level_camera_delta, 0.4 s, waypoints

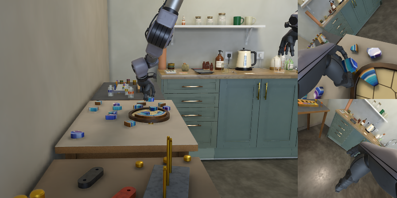R 748 73 1578, 0 100 0, -5 0 100, 96, tips 15 -12 123, 26 105 124, 5 106 125, -16 106 122, -40 102 103. L -1 324 1542, 0 100 0, -32 0 -95, 23, tips 15 -21 109, 23 -72 110, 5 -45 63, -12 -42 56, -28 -39 51. Base. Camera 375, 0 20 98, 100 0 0

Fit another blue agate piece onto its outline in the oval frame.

R500500500500500500500 L462509427500524499484t501492498i499509497m500500501r500500500l500499500 B500500500
